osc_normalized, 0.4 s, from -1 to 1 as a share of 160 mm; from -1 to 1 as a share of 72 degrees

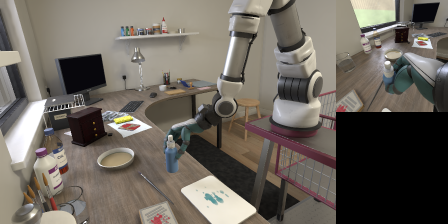R 770 -186 869, 57 18 -81, 30 -95 0, 35, tips 15 21 124, 21 71 125, 4 71 125, -12 65 122. Camera 1022 366 1224, -39 -86 -32, -90 43 -7

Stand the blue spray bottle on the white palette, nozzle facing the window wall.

[0.012, 0.216, 0.016, 0.000, 0.000, 0.319, 0.58, 0.000, 0.000, 0.000, 0.000, 0.000, 0.000, 0.000, 0.000, 0.000, 0.000, 0.000, 0.000]
